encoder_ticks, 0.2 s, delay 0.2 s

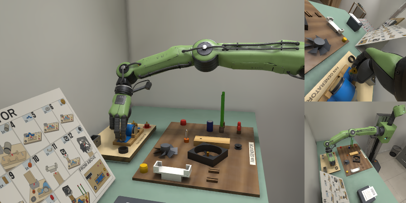R joints -52 100 29 69 81, 342 -730 59, 3 -9 -100, 94 34 0, 15, tips 14 30 124, 24 62 126, 7 60 125, -10 40 60. Torso joints 607. Base. Camera 1083 -176 428, -83 -48 -27, -49 87 -3
1457,3190,2379,2830,2971,15,14,30,124,24,62,126,7,60,125,-10,40,60,607,0,0,2048

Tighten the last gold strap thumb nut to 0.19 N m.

1463,3174,2375,2780,3322,1,17,48,119,22,49,122,6,53,122,-10,42,56,607,0,0,2048
